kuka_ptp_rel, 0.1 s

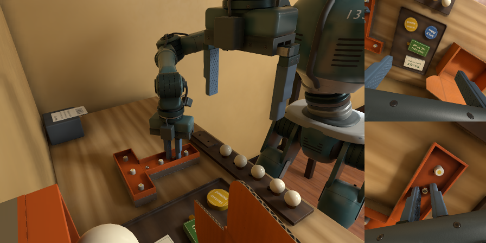R joints 72 44 -84 101 -104 86 -158, 459 -194 38, 1 0 -100, -56 83 -1, 17. L joints 114 16 -94 71 -69 99 -124, 509 62 307, 0 0 -100, 0 100 0, 110. Torso joints 405. Base. Camera 784 272 452, -54 -70 -48, -78 63 -4

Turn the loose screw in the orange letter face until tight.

; hold
